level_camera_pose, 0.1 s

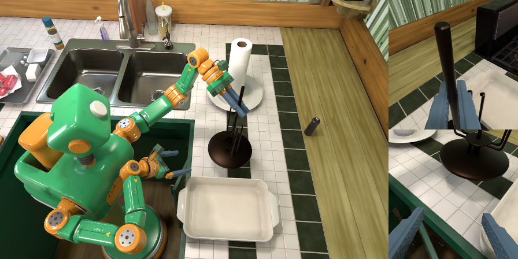R -47 876 471, 67 58 46, 56 0 -83, 80. L 161 653 534, 65 46 -60, -68 0 -73, 10. Camera 1844, 0 82 58, 100 0 0
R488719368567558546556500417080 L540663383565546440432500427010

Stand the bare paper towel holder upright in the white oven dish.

L540662384565545439432500427000
